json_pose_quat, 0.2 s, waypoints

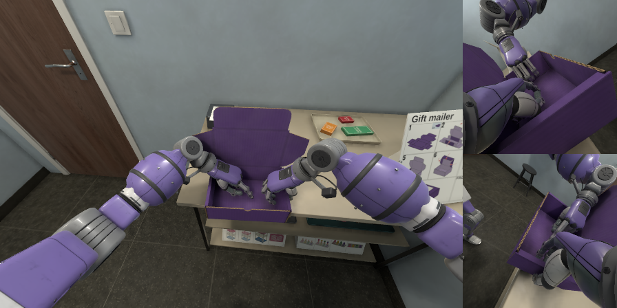R 460 -123 846, 3 -19 -98, 10 98 -19, 22, tips 14 30 123, 26 66 124, 5 69 121, -13 76 121. L 488 32 819, 0 -15 -99, 3 99 -15, 0, tips 33 -78 94, 29 -112 121, 5 -40 64, -10 -37 59. Base. Camera 148 7 1358, 70 6 -72, 9 -100 0
{"right": {"position": [0.460, -0.123, 0.846], "rotation": [0.020, 0.047, 0.994, -0.096], "gripper": 0.022, "thumb": [0.014, 0.030, 0.123], "index": [0.026, 0.066, 0.124], "middle": [0.005, 0.069, 0.121], "ring": [-0.013, 0.076, 0.121]}, "left": {"position": [0.488, 0.032, 0.819], "rotation": [0.001, -0.014, -0.997, 0.076], "gripper": 0.000, "thumb": [0.033, -0.078, 0.094], "index": [0.029, -0.112, 0.121], "middle": [0.005, -0.040, 0.064], "ring": [-0.010, -0.037, 0.059]}, "base": [0.000, 0.000, 0.000]}

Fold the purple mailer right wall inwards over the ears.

{"right": {"position": [0.460, -0.124, 0.846], "rotation": [0.019, 0.047, 0.994, -0.097], "gripper": 0.003, "thumb": [0.017, 0.046, 0.119], "index": [0.024, 0.058, 0.122], "middle": [0.004, 0.056, 0.116]}, "left": {"position": [0.487, 0.034, 0.814], "rotation": [0.001, -0.014, -0.998, 0.062], "thumb": [0.033, -0.078, 0.095], "index": [0.029, -0.100, 0.124], "middle": [0.005, -0.041, 0.064], "ring": [-0.010, -0.038, 0.059]}}
